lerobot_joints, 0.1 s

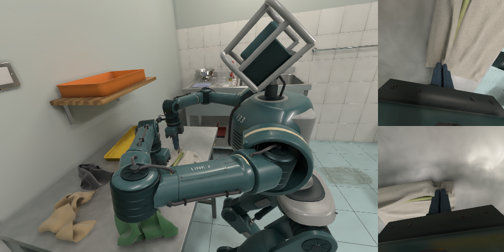R joints 89 32 -82 106 91 -96 74, 428 -96 872, 1 1 -100, -2 -100 -1, 2. L joints 101 37 -97 108 98 -87 -20, 426 126 871, 0 0 -100, -100 1 0, 2. Torso joints 271. Base. Camera 121 606 1330, 28 -86 -42, -96 -26 -10
{"right_j1.pos": 88.8, "right_j2.pos": 32.3, "right_j3.pos": -82.3, "right_j4.pos": 105.7, "right_j5.pos": 90.8, "right_j6.pos": -96.4, "right_j7.pos": 74.2, "right_grip.pos": 2, "left_j1.pos": 100.7, "left_j2.pos": 37.3, "left_j3.pos": -96.8, "left_j4.pos": 107.9, "left_j5.pos": 98.0, "left_j6.pos": -87.1, "left_j7.pos": -20.4, "left_grip.pos": 2, "t1.pos": 270.7, "forward.pos": 0.0, "left.pos": 0.0, "turn_left.pos": 0.0}

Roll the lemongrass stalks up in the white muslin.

{"right_j1.pos": 88.7, "right_j2.pos": 32.4, "right_j3.pos": -82.3, "right_j4.pos": 106.1, "right_j5.pos": 90.8, "right_j6.pos": -96.4, "right_j7.pos": 74.6, "right_grip.pos": 3, "left_j1.pos": 100.7, "left_j2.pos": 37.4, "left_j3.pos": -96.8, "left_j4.pos": 108.3, "left_j5.pos": 98.1, "left_j6.pos": -87.1, "left_j7.pos": -20.1, "left_grip.pos": 3, "t1.pos": 270.7, "forward.pos": 0.0, "left.pos": 0.1, "turn_left.pos": 0.0}
